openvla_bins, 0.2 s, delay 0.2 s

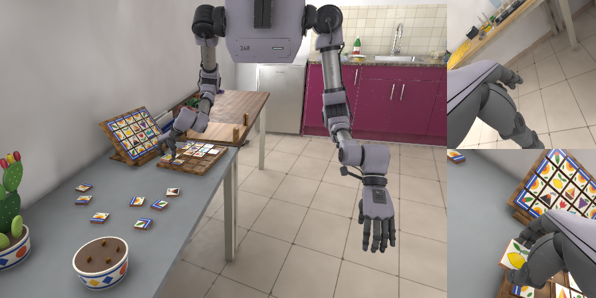R -253 33 1392, 1 91 41, -86 -20 47, 43, tips 15 16 125, 23 74 126, 5 74 125, -12 42 56, -28 39 51. L 407 242 883, 2 91 41, 20 -41 89, 96, tips 15 12 123, 26 -105 124, 5 -106 125, -16 -106 122, -40 -102 103. Base. Camera 676, -2 -91 -41

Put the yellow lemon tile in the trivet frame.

143 123 151 128 121 125 75 128 128 128 128 128 128 128 128 128 128 128 128 128 128 128 128 128 128 128 128 128 255 128 128 128 128 128 128 128 128 128 128 128 128 128 128 128 128 128 128
